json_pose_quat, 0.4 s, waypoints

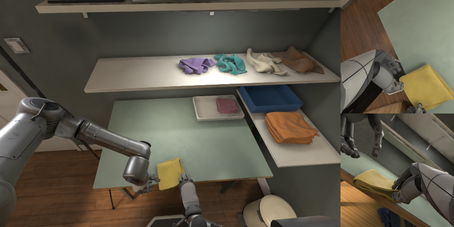R 349 -75 839, 64 6 -76, 76 6 64, 7, tips 16 35 134, 25 57 136, 7 59 135, -11 58 132. L 341 62 878, 11 -62 -78, 14 -76 63, 33, tips 15 -26 134, 25 -75 136, 7 -75 135, -11 -75 131. Base. Camera 131 -5 1622, 65 -4 -76, -6 -100 0
{"right": {"position": [0.349, -0.075, 0.839], "rotation": [0.232, 0.636, 0.692, 0.253], "gripper": 0.007, "thumb": [0.016, 0.035, 0.134], "index": [0.025, 0.057, 0.136], "middle": [0.007, 0.059, 0.135], "ring": [-0.011, 0.058, 0.132]}, "left": {"position": [0.341, 0.062, 0.878], "rotation": [0.333, 0.939, 0.083, 0.028], "gripper": 0.033, "thumb": [0.015, -0.026, 0.134], "index": [0.025, -0.075, 0.136], "middle": [0.007, -0.075, 0.135], "ring": [-0.011, -0.075, 0.131]}, "base": [0.000, 0.000, 0.000]}

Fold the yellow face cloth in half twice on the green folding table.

{"right": {"position": [0.350, -0.076, 0.840], "gripper": 0.000, "thumb": [0.017, 0.043, 0.135], "index": [0.025, 0.050, 0.135], "middle": [0.007, 0.050, 0.136], "ring": [-0.011, 0.052, 0.132]}, "left": {"middle": [0.007, -0.076, 0.136]}}
